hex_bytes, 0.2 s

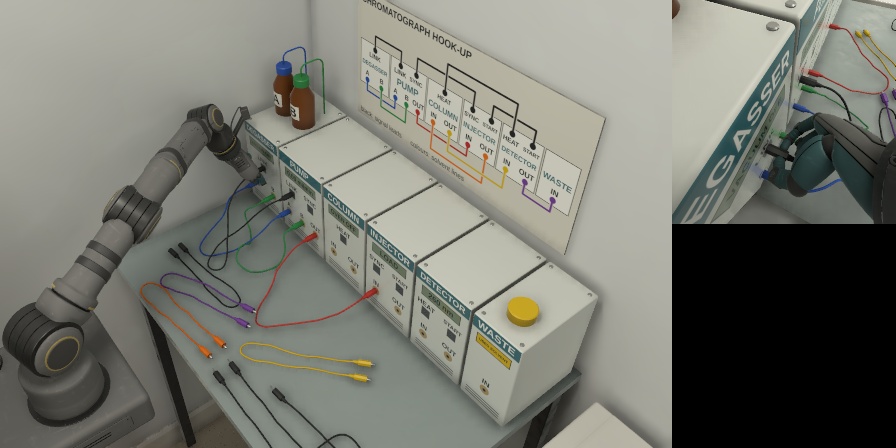R -203 1046 1298, 13 73 67, 50 53 -68, 4, tips 14 28 91, 16 49 93, 6 38 53. Base. Camera 1163, -1 68 73, 100 1 0

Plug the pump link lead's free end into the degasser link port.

7F97F97E88117B37E9F0C7FE7E77FE7F48197FE800800800800800800
